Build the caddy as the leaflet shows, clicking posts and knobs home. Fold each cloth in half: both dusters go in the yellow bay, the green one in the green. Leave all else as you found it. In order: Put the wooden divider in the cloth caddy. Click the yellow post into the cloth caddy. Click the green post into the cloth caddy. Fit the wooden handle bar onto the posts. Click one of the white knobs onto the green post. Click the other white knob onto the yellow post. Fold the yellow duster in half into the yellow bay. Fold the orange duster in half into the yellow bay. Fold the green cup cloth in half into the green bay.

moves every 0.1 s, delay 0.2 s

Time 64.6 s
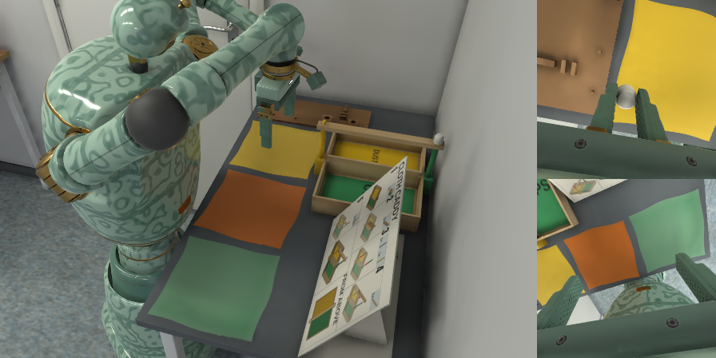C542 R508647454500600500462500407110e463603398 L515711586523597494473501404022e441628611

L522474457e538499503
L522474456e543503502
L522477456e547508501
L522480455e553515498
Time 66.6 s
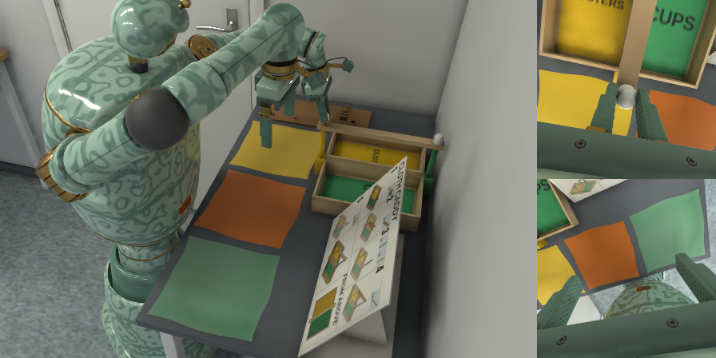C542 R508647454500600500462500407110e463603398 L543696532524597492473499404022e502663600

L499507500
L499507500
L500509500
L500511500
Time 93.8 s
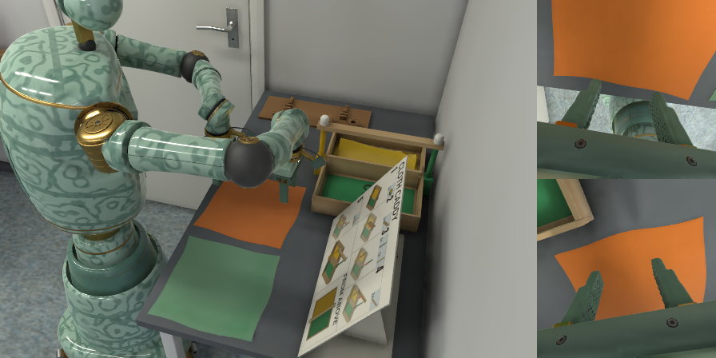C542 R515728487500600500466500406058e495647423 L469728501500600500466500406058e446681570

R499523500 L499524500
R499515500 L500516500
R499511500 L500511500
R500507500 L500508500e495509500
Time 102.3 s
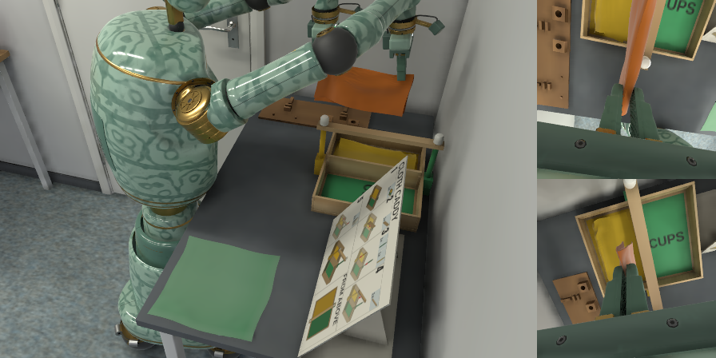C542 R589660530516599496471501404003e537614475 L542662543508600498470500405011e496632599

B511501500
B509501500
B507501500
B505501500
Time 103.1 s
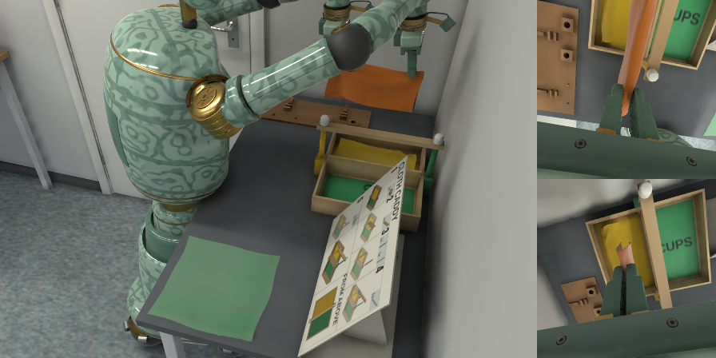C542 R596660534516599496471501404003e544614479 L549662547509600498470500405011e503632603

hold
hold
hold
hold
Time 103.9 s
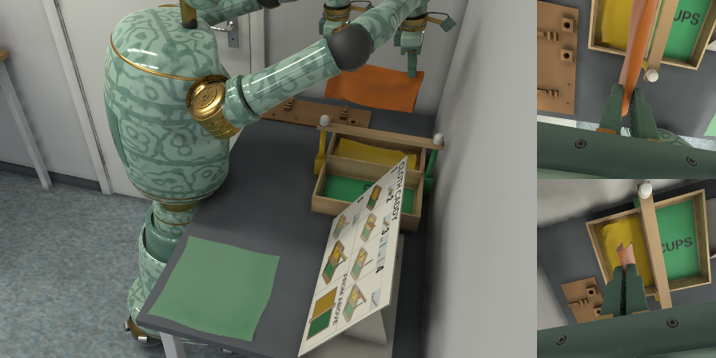C542 R596660534516599496471501404003e544614479 L549662547509600498470500405011e503632603

hold
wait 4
R500501500 L500501500
R502509499498499499500 L502509499498499500500
R506520498495499498500 L505519497495498500500
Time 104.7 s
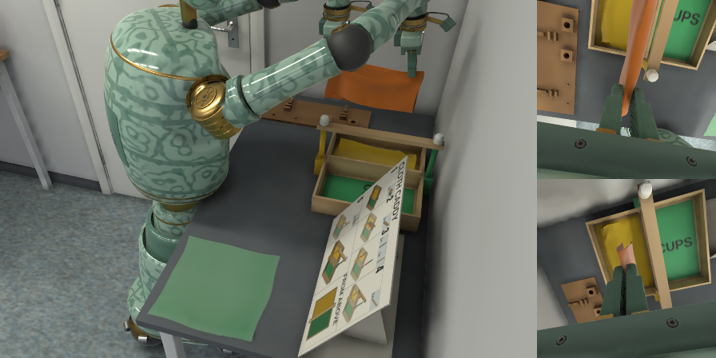C542 R596660534516599496471501404003e544614479 L549662547509600498470500405011e503632603

R510531498492499498500 L508531496493498500500
R513539498490498497500 L511539496491499500500
R513543497489498496500 L512543496490499500500
R513543496489498496500 L512543495490499499500e501550504
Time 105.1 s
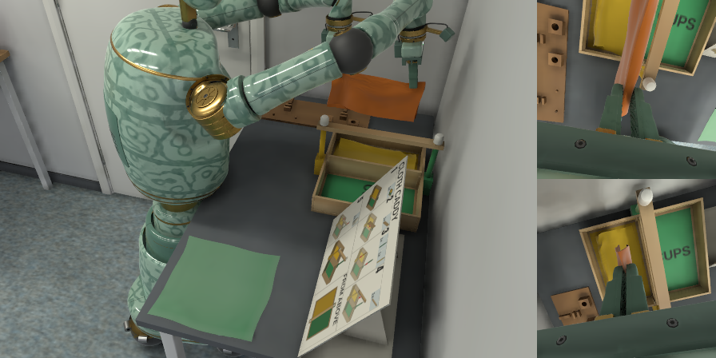C542 R600672533519597486473492404003e546619483 L552674545509599488472491404011e505644605

R513544496489498496500 L512545495490499499500
R512544495489498496500 L511545494490499499500
R507541491490499497500 L507542492490499500500
R502538488491499499500 L501539488491499501500
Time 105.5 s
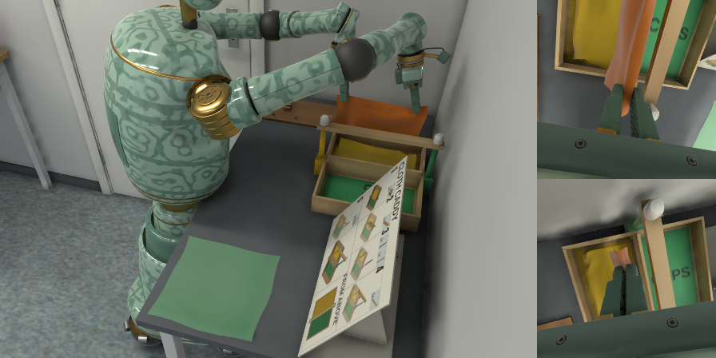C542 R606691531525593471474478406003e549628490 L558692543510596474473478406011e504664606

R498534486493499501500 L497535486493499501500
R497532487494500501500 L496533486494500501500
R499530495 L498531495496500501500
R501530505 L500530505
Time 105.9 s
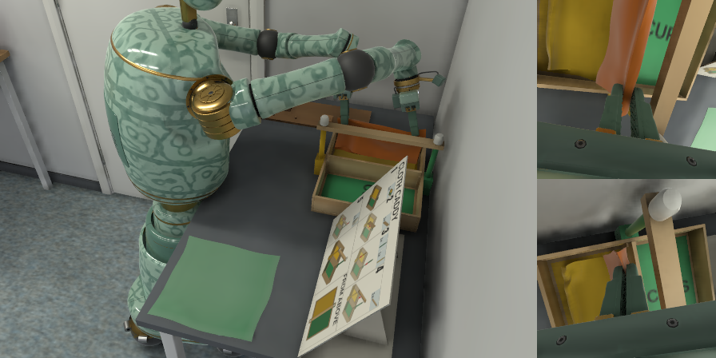C542 R606707526524589461475467409003e551636492 L558707537509593464475467409011e502677605

R503527514502500499500 L502527514502500499500
R505523519505500498500 L504524520505500498500
R506522521507500498500 L505523523507500498500
R506522521508499497500 L506523523508500498500
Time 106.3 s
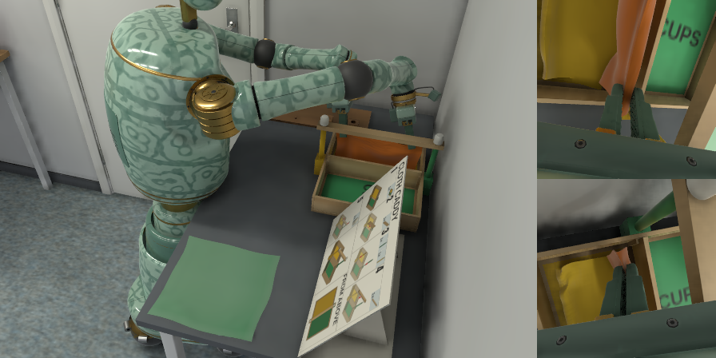C542 R607717530525589462475468409003e551643496 L559718541509593464474467409011e499682606

R506523521508499497500 L506523522509500498500
R507524521508500497500 L505524522509500498500
R507524522509500497500 L505524522509500498500
R506522521509500497500 L505523522509500498500
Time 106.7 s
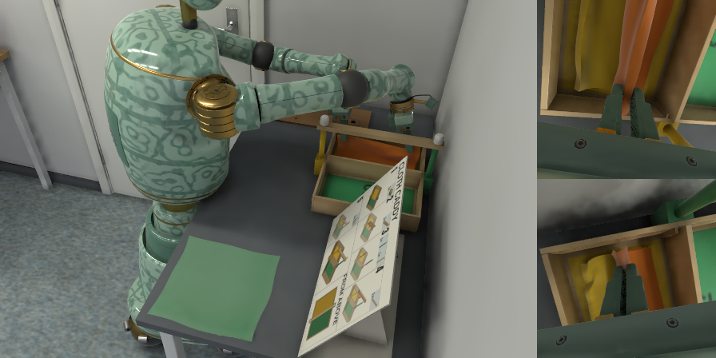C542 R610729540528592474474481405003e550654502 L562729551512596476473480406011e497686608

R505520518507500497500 L505520520508500498500
R504516513505500498500 L504515515506500498500
R502508508503499498500 L501509509
R501502503502499499500
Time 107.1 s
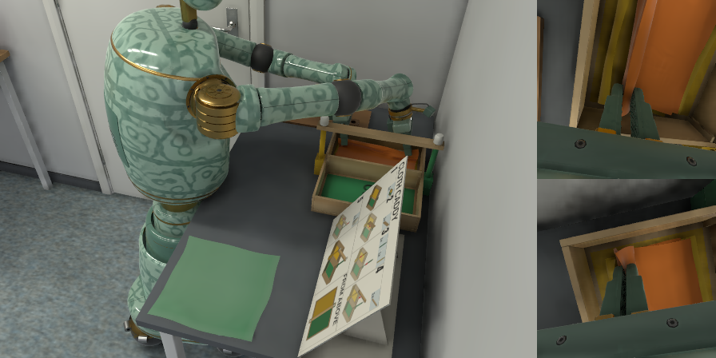C542 R611736547530594482473490404003e548661506 L564737558515598485473490404011e496687608

hold
hold
R501500499500500500520 L500499501501500500513
R501499499 L500498501
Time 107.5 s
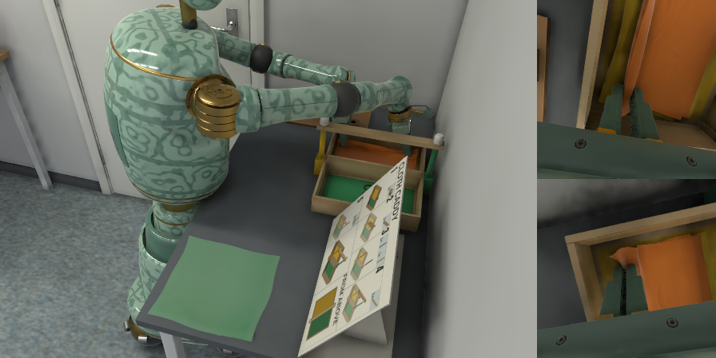C542 R612738549531594485474493404003e548663507 L564739559515598487473492404011e496688608

R500498500
R499496500 L500496500
R499488500 L499488499
R499479499 L499478498
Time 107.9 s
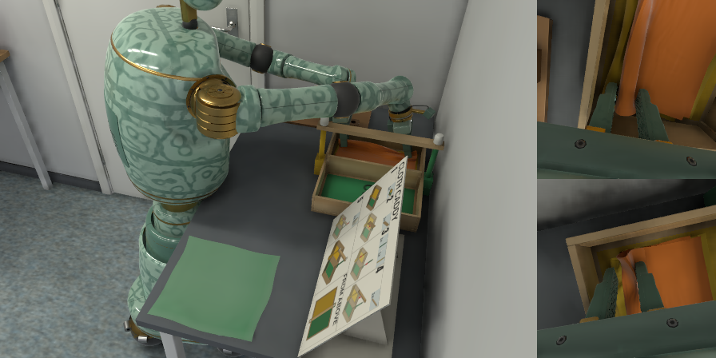C542 R612737549531594485474493404023e548663507 L564738560515598488473492404024e496688608

R499466497 L499467497501501500500
R498458495501500500535 L498458496502501499534
R497453493503500499500 L497453493503500499500
R496452491504500499500 L496452491503500500500e510474495
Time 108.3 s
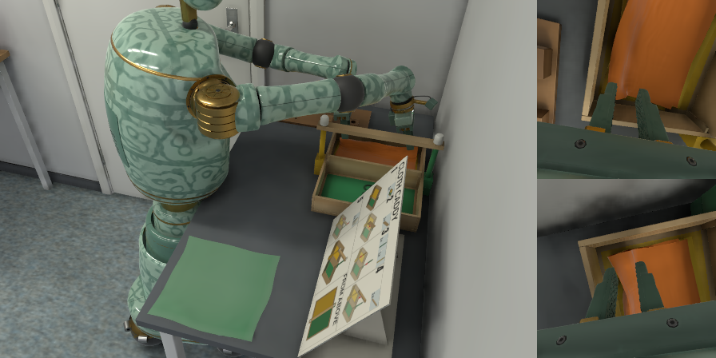C542 R612724548531594485474494404024e550653502 L564725559516598489472494404025e499682610

R494452490504500501500 L494452489503500500500
R490453490504500503500 L490454489504499501500
R484457491504500506500 L484458489504499503500
R479461492504499508500 L479462489503499504500
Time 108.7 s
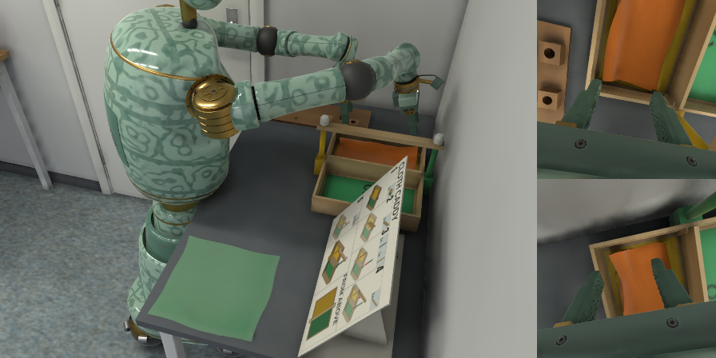C542 R610707544531595490474498403058e552641493 L562708555516598493473498404058e502673609

R475466492503498511500 L474466489502499505500
R473470493503498513500 L472470490502498506500
R471472494503498513500 L471472490502498507500
R472474494503499513500 L472474490501498507500e500471499
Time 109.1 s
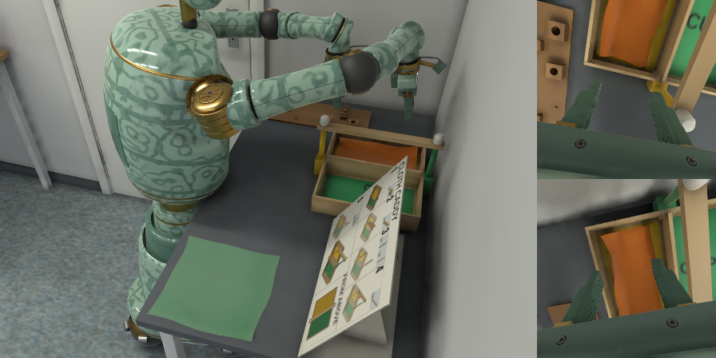C542 R601691540519598495476500403058e551631484 L553693551511599498475500403058e504659608

R477478494503499511500 L476478492501498506500e500477497
R482483496502499509500 L482483494501499505500
R489491498501499505500 L490491496
R496496500 L496497499
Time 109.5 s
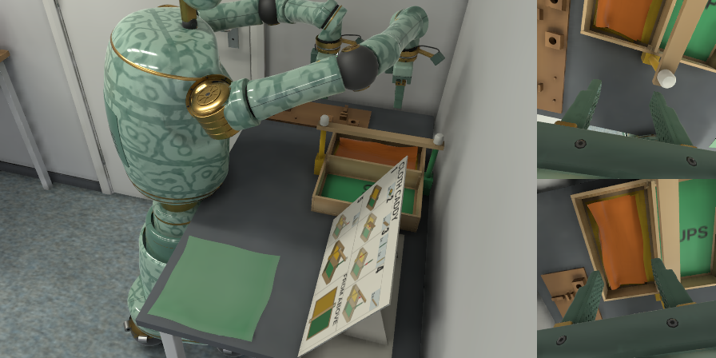C542 R590681538502600500478501402058e549624477 L541682547502600501477501403058e505645607

R499499500500500501500
hold
hold
hold
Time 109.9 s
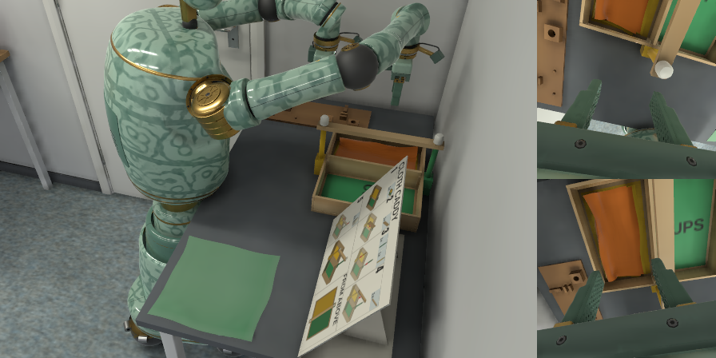C542 R589680538500600501478501402058e548624477 L541681547501600501477501403058e504644607

hold
B498499499
B494497497
L499499499 B487493494
B479490490
B472486487
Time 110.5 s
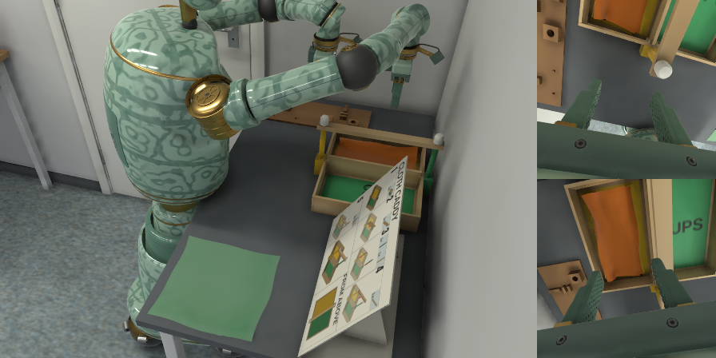C542 R588680536500600500478500402058e546624474 L540681545501600500477500403058e503644605

B467483484
B461480481
B455478478
B451476476
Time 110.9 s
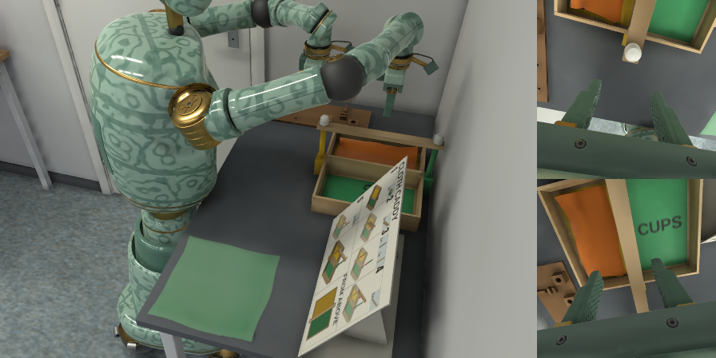C542 R579680519500600500474500403058e534624457 L531681530501600500473500404058e497644590

B448475475
B445473474
B443472473
R499499500 B443472473
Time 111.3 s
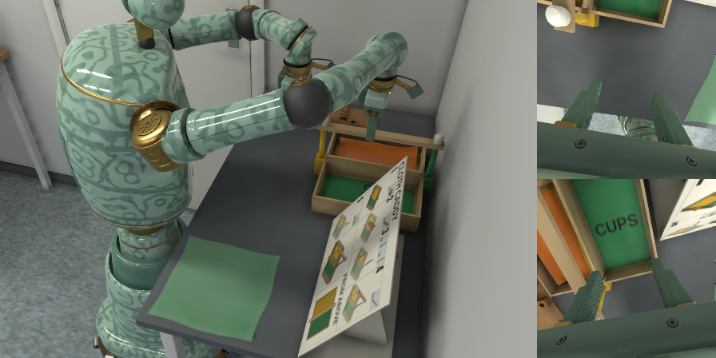C542 R563680491500600501467500406058e512624432 L516681505501600500466501406058e485644567

B443473473
B444473474
B447474475
B451476476
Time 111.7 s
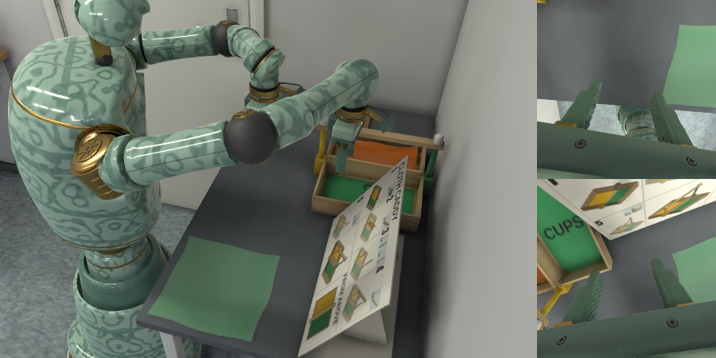C542 R544680464500600501461501408058e493624412 L498681482501600500460501409058e474644548

B454478477
B459480480
B465482483
B471485486
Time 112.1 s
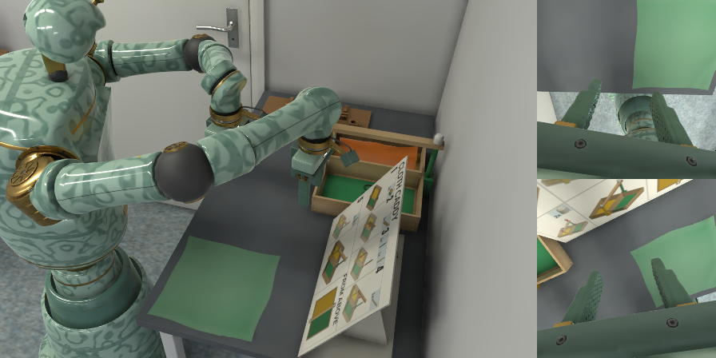C542 R524680438500600501454501411058e469624391 L479681459501600500453501412058e460644528

B478489489
B484492493
B491495496
hold
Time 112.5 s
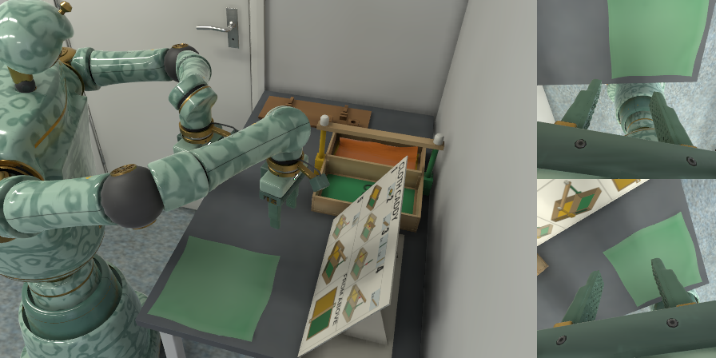C542 R509680423500600501450501413058e452624377 L466681446501600500449501414058e449644514

hold
hold
hold
hold
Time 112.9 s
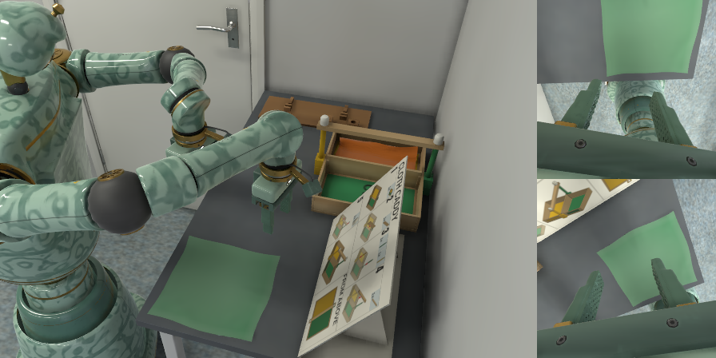C542 R508680421500600501450501414058e451624376 L465681445501600500449501414058e449644514

hold
hold
R496511500500498500500 L495511497500498500500
R493524500500496500500 L491524493500496500500
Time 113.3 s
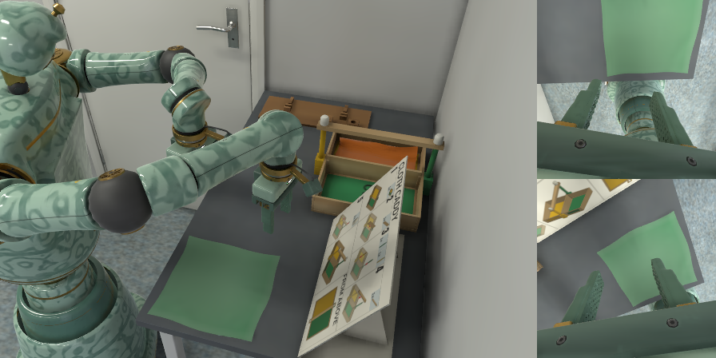C542 R508680421500600501450501414058e451624376 L465681445501600500449501414058e449644514

R490536500500494500500 L487536490500494500500
R488544500500493500500 L485542489500493500500e500530494
R487547500500492500500 L483546488499492500500e499535493
R487548500500492500500 L482547487499492500500e497535492
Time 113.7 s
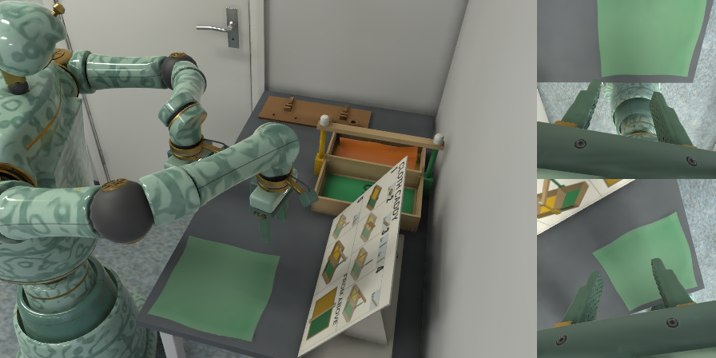C542 R506689421500600500454500411058e451628373 L462690442501600500453501412058e449649513

R486549500500492500500 L483548487500492500500e495533491
R486550500500492500500 L483548487500492500500e493533490
R488549500501493500500 L484548488499493500500e492534491
R491549500501495499500 L487548490499494500500e490535493
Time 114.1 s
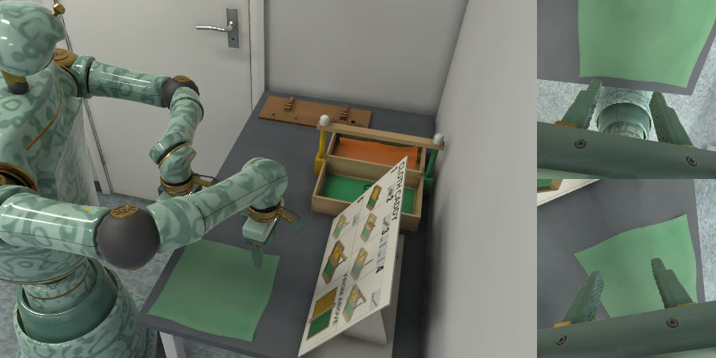C542 R500709421500600500465500406058e453638369 L455710437501600500464500407058e448663509

R494545500500497499500 L492546494
R497539500 L496541498
R499531500500499500500 L498533500500499500500
R500524500 L499526500
